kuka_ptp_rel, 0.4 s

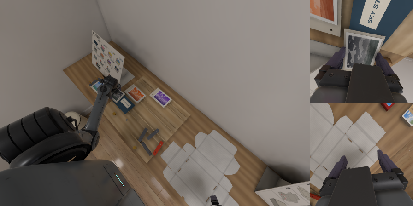R joints -42 3 13 136 -3 -78 31, 251 -356 131, 27 -20 -94, -56 -83 2, 94. L joints -11 9 42 95 -14 -85 -105, 272 595 49, -5 25 -97, -98 -18 0, 94. Torso joints 577. Base. Head 47 66. Camera 201 43 867, 28 30 -91, 73 -68 0

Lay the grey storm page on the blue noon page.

L: PTP_REL {A1 0.10, A2 -0.12, A3 0.20, A4 0.55, A5 -0.15, A6 -0.56, A7 -0.08}
L: GRIP(81.7)
